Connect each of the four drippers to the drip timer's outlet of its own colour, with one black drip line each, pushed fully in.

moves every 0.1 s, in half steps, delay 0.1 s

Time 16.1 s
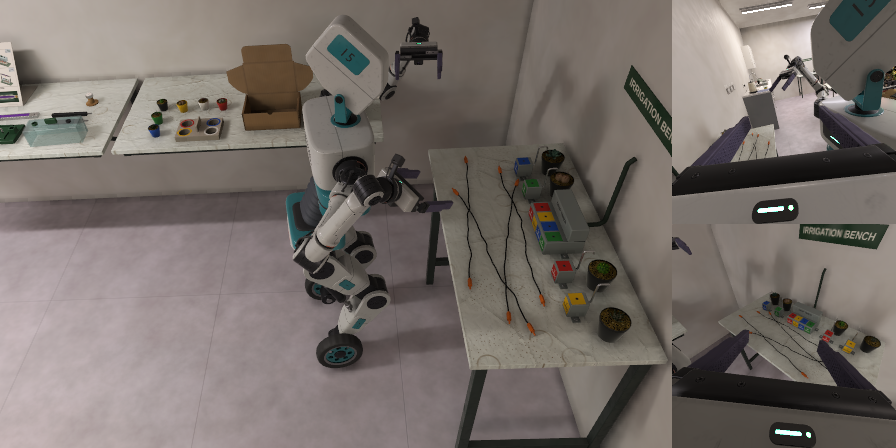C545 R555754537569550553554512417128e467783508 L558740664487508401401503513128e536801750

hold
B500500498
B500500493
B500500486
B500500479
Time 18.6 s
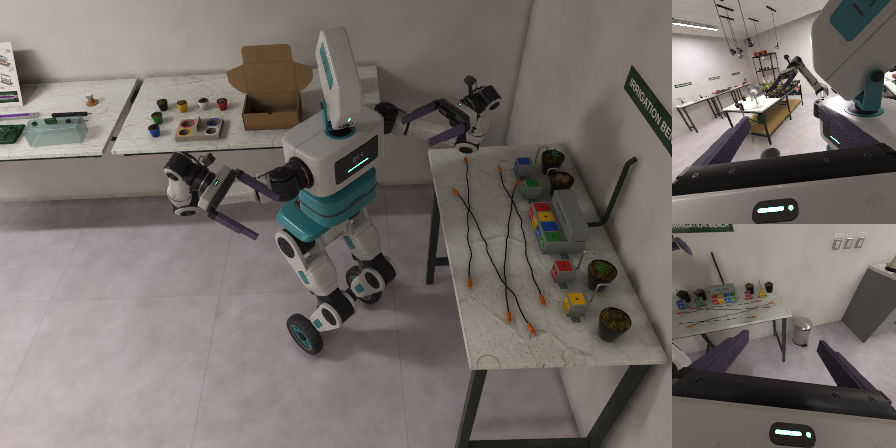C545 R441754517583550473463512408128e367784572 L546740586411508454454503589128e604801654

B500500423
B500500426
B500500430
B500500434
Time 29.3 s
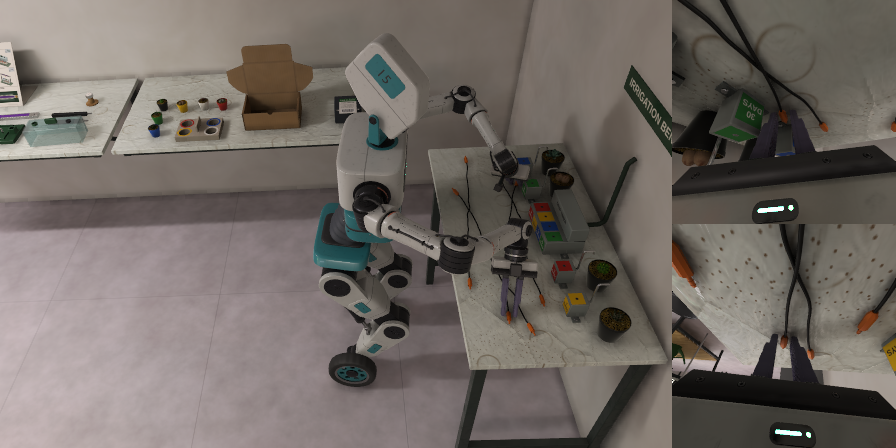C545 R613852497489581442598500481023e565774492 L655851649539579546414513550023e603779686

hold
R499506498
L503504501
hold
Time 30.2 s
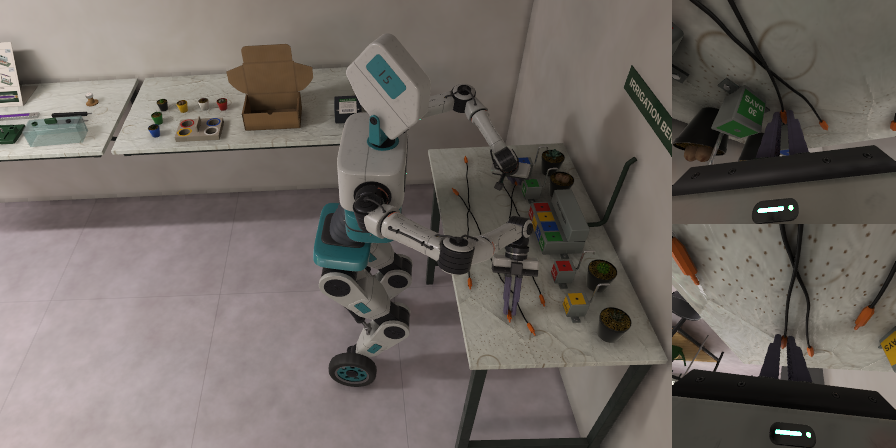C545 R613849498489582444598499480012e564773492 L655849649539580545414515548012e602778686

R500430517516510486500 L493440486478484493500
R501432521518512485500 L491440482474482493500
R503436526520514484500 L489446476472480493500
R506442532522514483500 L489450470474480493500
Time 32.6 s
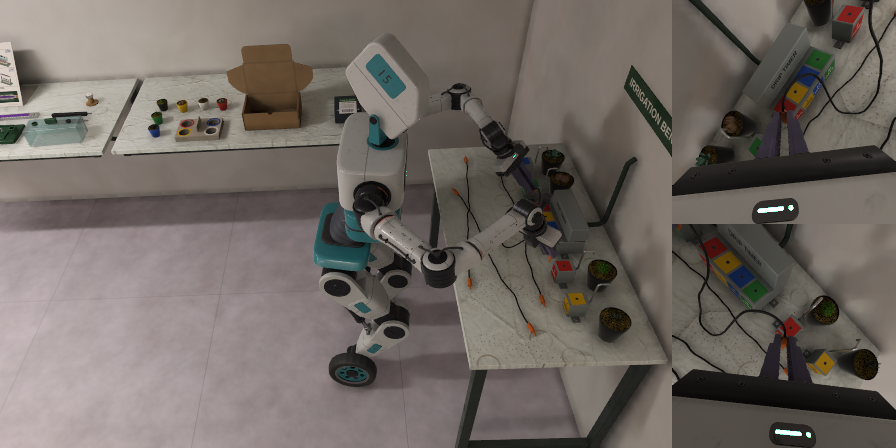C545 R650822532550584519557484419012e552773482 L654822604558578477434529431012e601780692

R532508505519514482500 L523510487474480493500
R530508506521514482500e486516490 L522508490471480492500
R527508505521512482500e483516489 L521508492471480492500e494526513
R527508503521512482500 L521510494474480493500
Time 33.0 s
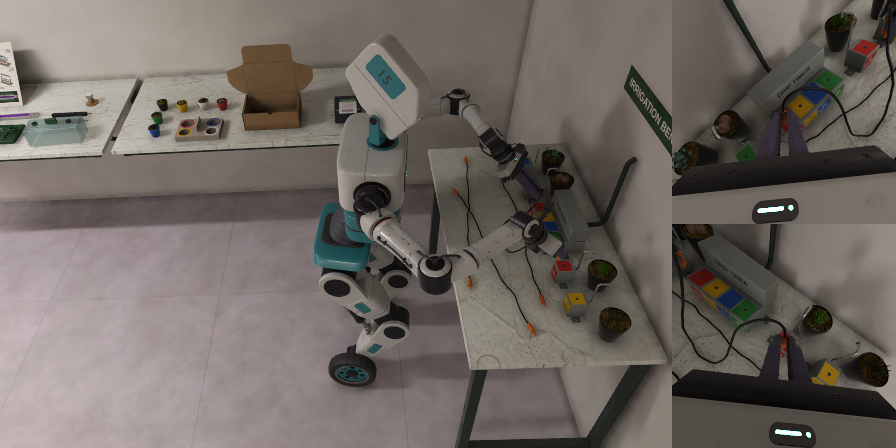C545 R657824534563574525546491412012e550777480 L659824601566570472447517417012e600787693

R522510502520512484500 L519510495476482492500
R518512502518512485500 L513514495476484494500
R513508501515510488500 L510508498481488494500
R507504502510506492500 L506504500488490496500
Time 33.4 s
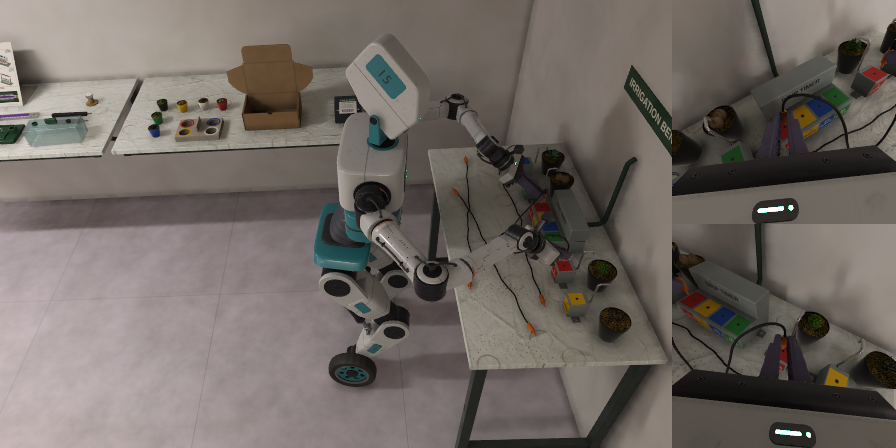C545 R661826534572563528538498408012e547782478 L662826600572562469457504410012e599793695

hold
hold
hold
L502500499
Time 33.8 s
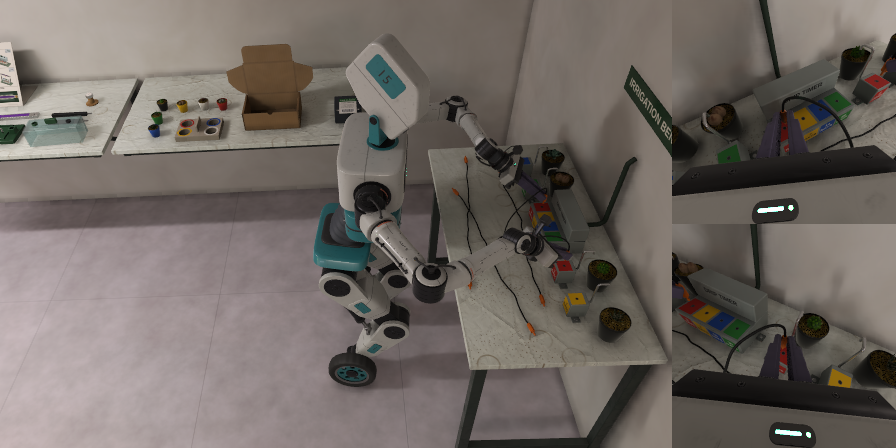C545 R662826534575559529536500407012e546783478 L663827600575559469462500408012e599795695

hold
hold
hold
hold
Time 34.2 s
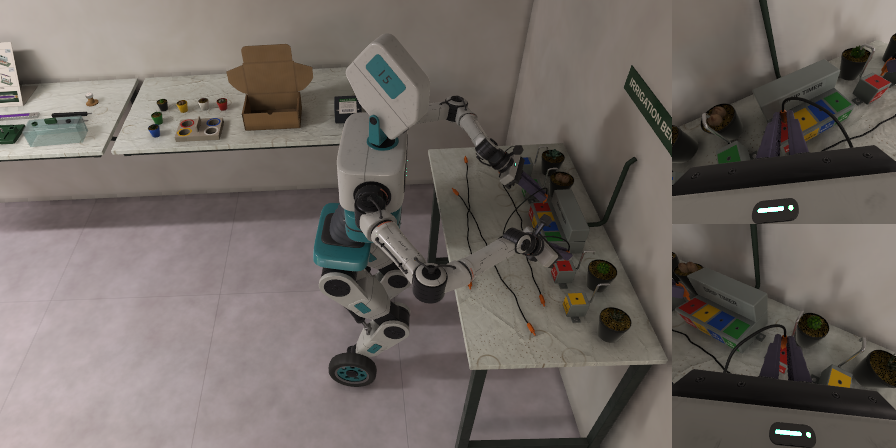C545 R662826534575559529536500407012e546783478 L663827600575559469462500408012e599795695

hold
hold
R503510497 L500510504
R504520494500498500500 L500520506
R502524495 L502522506498500501500
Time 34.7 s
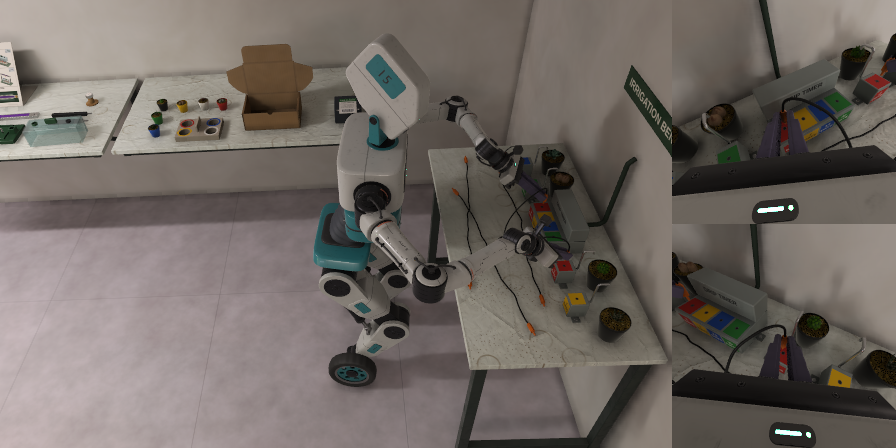C545 R662827534575559529536500407012e546783478 L663827601575559469462500408012e599795695

R501518497 L501518502
R500514500 L500516500
R500514500 L500514500
R500514500 L500514500501500502500
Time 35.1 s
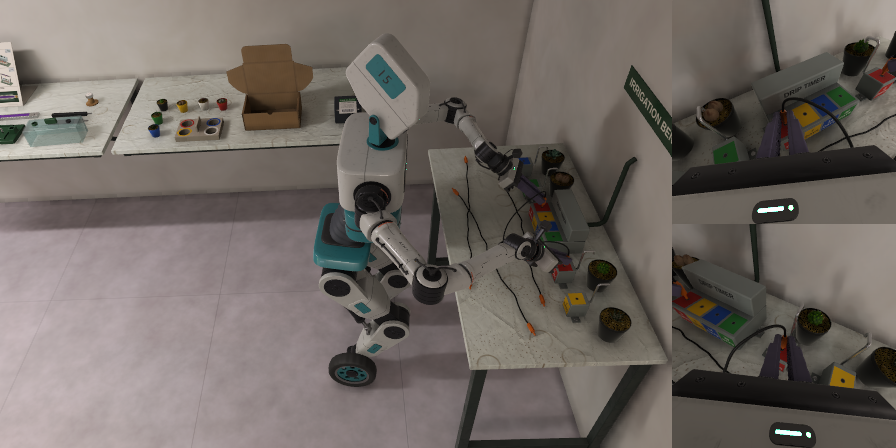C545 R663831533575559530537500407012e546785478 L663832601575559469462499408012e598798696

R499516498499500503500 L498518501501500504500
R499524498 L498524501
R497532499498500505500 L496532501502500506500
R497538499496502508500 L496540500503500507500
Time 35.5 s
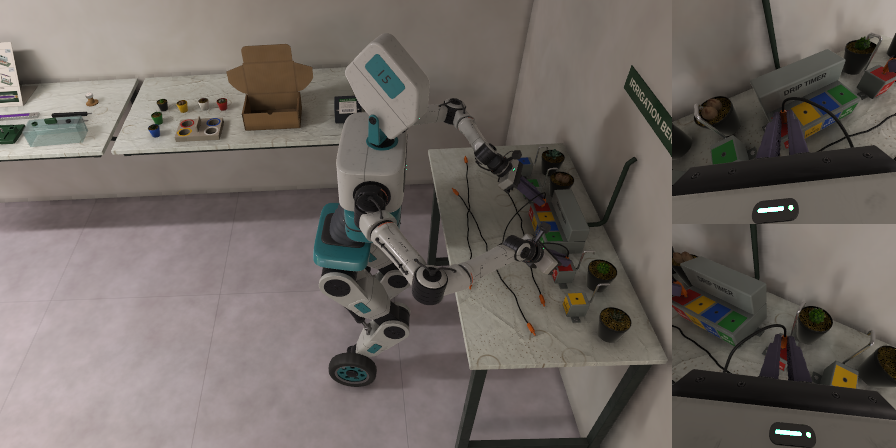C545 R663833533575559530537500407012e546786478 L663833602575559469462500408012e598799696

R497544497497502510500 L496546500505500509500
R495554498498500511500 L494554502505500513500
R495562498 L494562502506500515500
R495554498496500512500 L494554502
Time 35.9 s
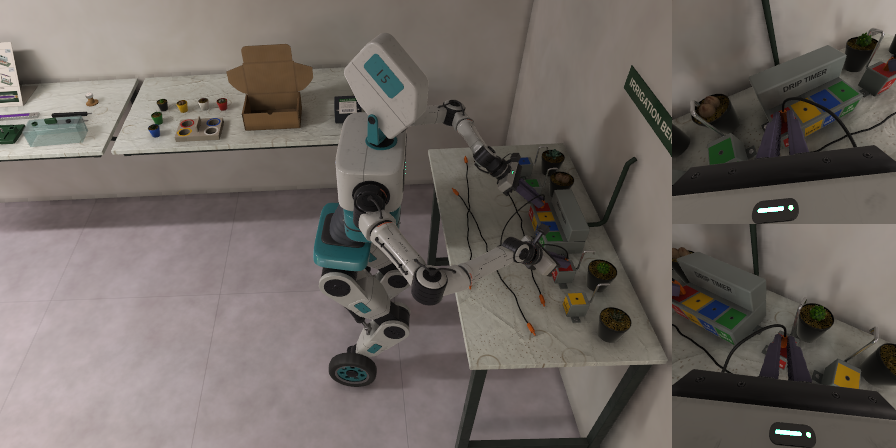C545 R663835533575559529537499407012e547787478 L663835601575558469462500408012e597800696

R495552498 L494552502
R497538497497500514500 L496536501505500513500e503494497
R497522499498500511500 L498520501503500509500e504488499
R500510500500500506500 L498506501502500506500
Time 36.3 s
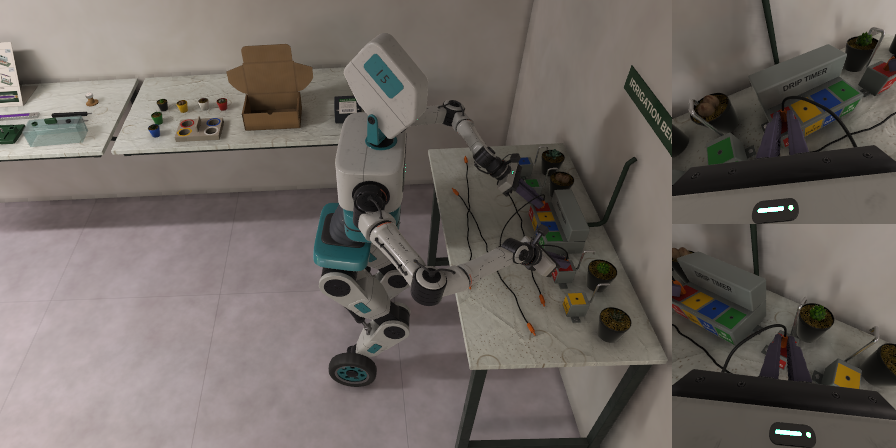C545 R663835533575559529537499407012e547787478 L663836601575558469462500408012e597800696

R500498500500500500500 L500496500501500502500
R500496500 L500492500500500500500
hold
hold
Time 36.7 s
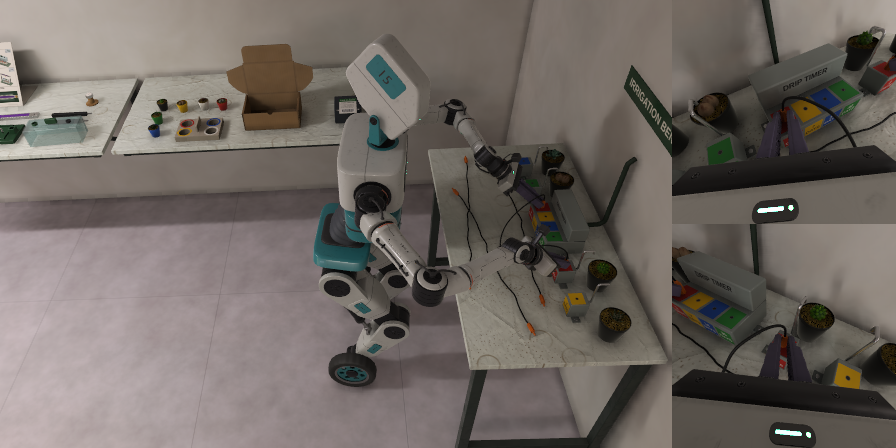C545 R663835533575559529537500407012e546787478 L663836601574559469462500408012e598799696

hold
R500496500502500499511 L500492500499500498511
hold
hold
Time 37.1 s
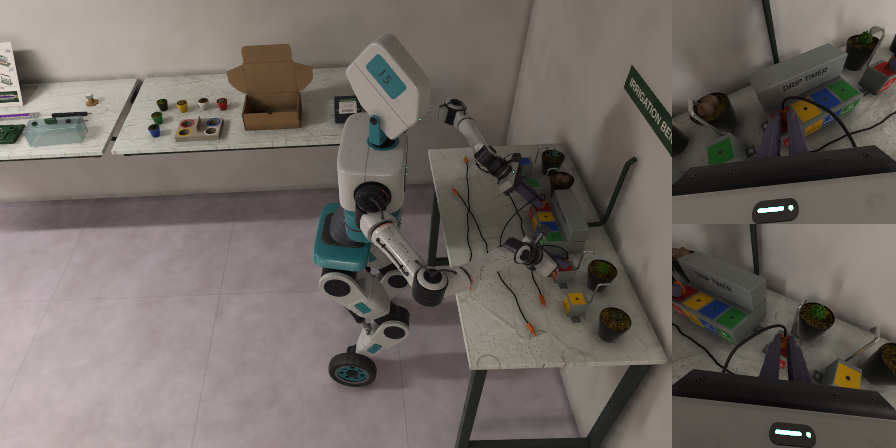C545 R663835533575560530537500407012e546787478 L663836601574560469462500408012e598799696

hold
hold
L498508501
L498506501
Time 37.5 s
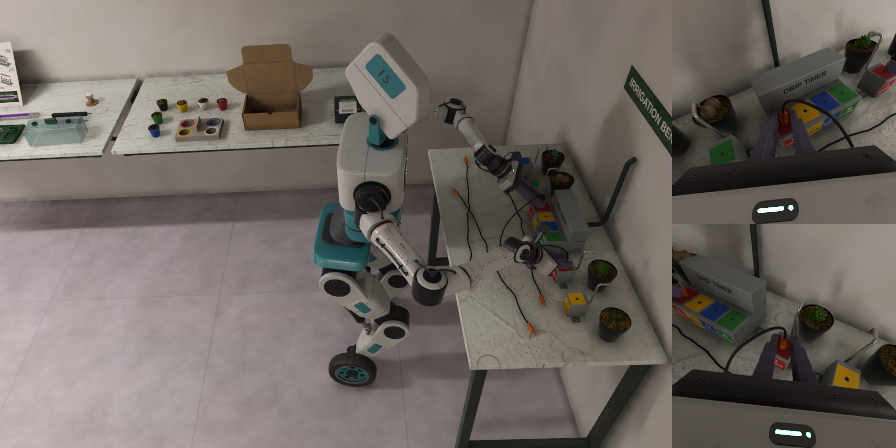C545 R663834533575559530537500407023e546787478 L663834601575559469462500408023e598799696

R495498498e497494499 L491496503
R488492496498500501500e492486495 L480486510
R480484492496500501500e484486491 L465472520503502501500
R472478489495496504500 L454462530506504504500
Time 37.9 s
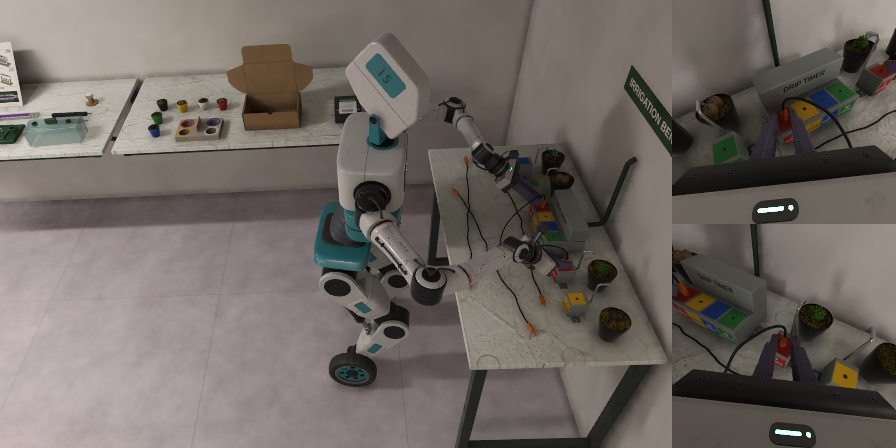C545 R661833532575560529537500407023e545785477 L660833603575559469462500408023e597798697

R470472488488492509500 L454458543514508508500
R467474487481488513500 L458470554520514514500
R470474488477484517500 L468482563525518516500
R470476488473482519500 L474490567528518517500
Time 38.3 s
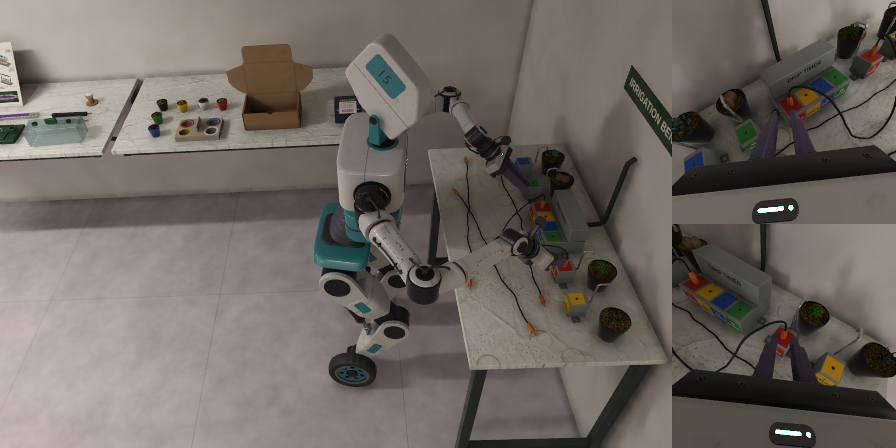C545 R654827530568568528543493410023e542781476 L651825613568567470454507411023e594791705

R470482488473480519500 L478496568528518517500
R468490488473482519500 L483502568529520519500
R469500486473482519500 L488506566529520519500
R474508486473482519500 L490508564528520517500
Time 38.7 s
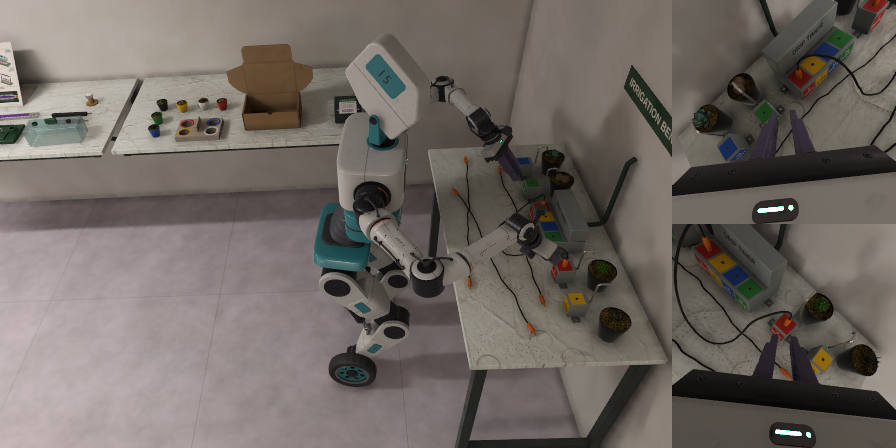C545 R647824527555581521557482420023e544776477 L646824628554581477440518422023e589784714

R479516484474482521500 L491508561530518517500
R484520485472482521500 L492508559530518519500e497478503
R490524485471482519500 L494510553529520519500
R493524488473482519500 L496510553528520517500
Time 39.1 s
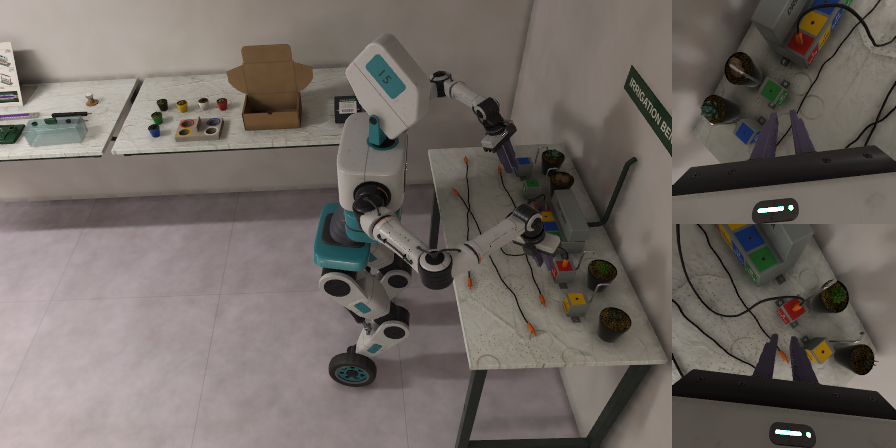C545 R643827524539592509571477433023e550773481 L644826641540591488427524436023e587780716

R496522489473484519500 L495512549530518517500
R496522489473484519500 L495512544530518517500
R498522490473482519500 L496516540528520517500
R499520492473482519500 L498518539528520517500
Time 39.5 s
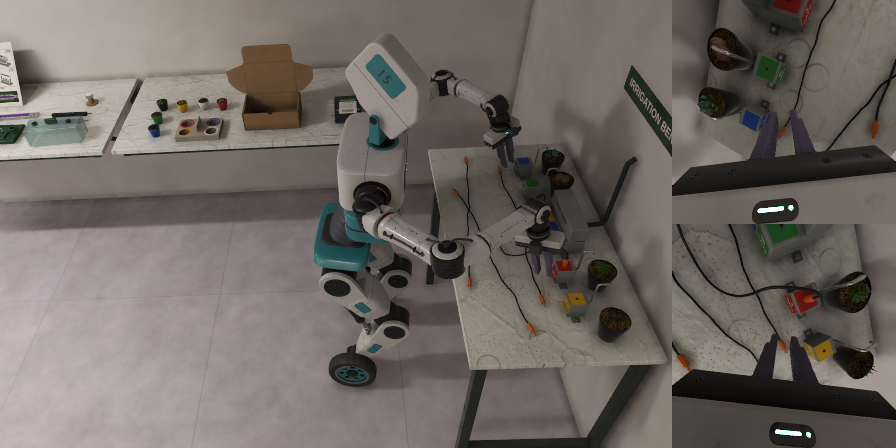C545 R642832521526597495582475448023e558771487 L643828651527596504415526453023e589778714

R500518494473482519500 L499518532528518517500
R500516494472482517500e539488543 L500520528530518517500
R500516494472482517500e535488542 L500520523530520517500
R500514496473482519500 L499520522528520517500e519484465
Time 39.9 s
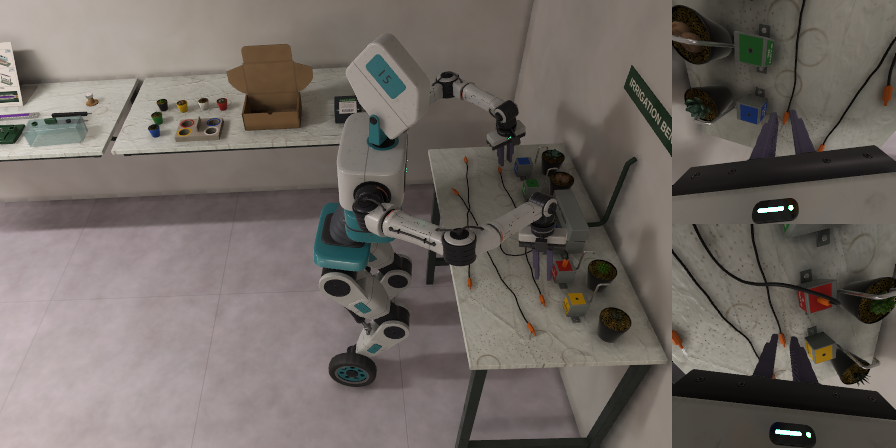C545 R642836520514596477591479465023e567769496 L643833658516596521407522472023e593777708

R501512497473482519500 L500520517527518515500e519474461
R500512496473482519500 L500518513527518515500e519466454
R500510496473482519500 L501518508528520517500e519464448
R501510497473482519500 L501516508528520517500e518466444
